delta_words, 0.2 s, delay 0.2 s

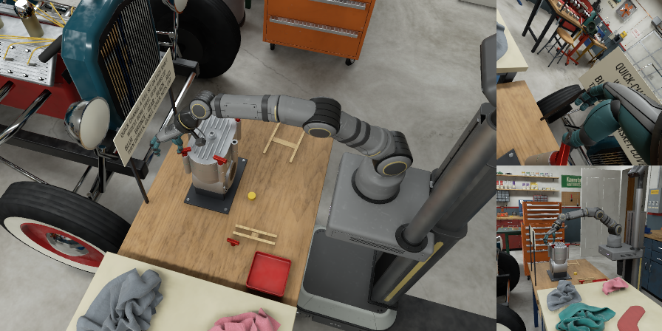R -230 989 725, -7 100 -1, -100 -7 -7, 48, tips 9 11 105, 20 72 106, 5 72 105. Base. Camera 2028, 1 83 56, 100 -1 0

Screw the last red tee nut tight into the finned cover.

R right 62 up 7 near 46 tipaway 1 ccw 10 close 14t504506500i500492500m500492500
